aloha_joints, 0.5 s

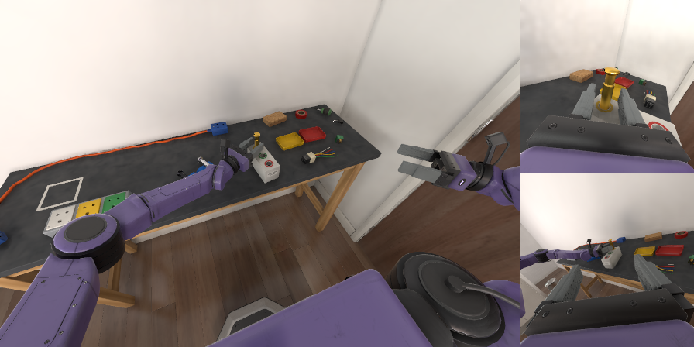R joints 78 139 87 112 28 -79 112, 311 -505 229, 77 64 -7, 61 -76 -21, 94. L joints 80 2 72 60 98 -24 4, 645 -207 97, 52 -86 0, -86 -52 0, 42. Torso joints 723. Camera 122 -28 575, 60 -23 -76, -35 -94 0
[1.390, 0.030, 1.256, 1.042, 1.708, -0.425, 0.077, 0.45, 1.359, 2.420, 1.525, 1.952, 0.494, -1.385, 1.958, 1.00, 0.723]

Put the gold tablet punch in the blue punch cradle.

[1.391, 0.016, 1.251, 1.020, 1.697, -0.426, 0.097, 0.34, 1.360, 2.420, 1.524, 1.951, 0.495, -1.385, 1.958, 1.00, 0.723]
